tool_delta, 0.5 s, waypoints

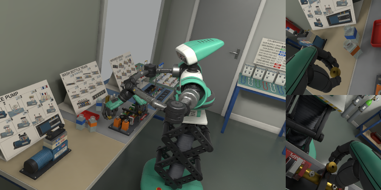R 114 787 1425, 0 100 0, 93 0 -38, 26, tips 15 26 125, 23 67 125, 7 67 126, -10 40 66, -21 39 60. L -77 746 1233, 0 100 -1, 93 0 37, 18, tips 16 -30 124, 24 -63 125, 6 -63 125, -10 -43 56, -22 -42 51. Base. Camera 882, 7 42 91, 99 -17 0

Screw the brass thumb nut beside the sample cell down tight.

R500500501501500540477t502520494i499491498m499488497r500500497l500500498 L500500499500500500486t503477492i498514495m500510496r500500500l500500500
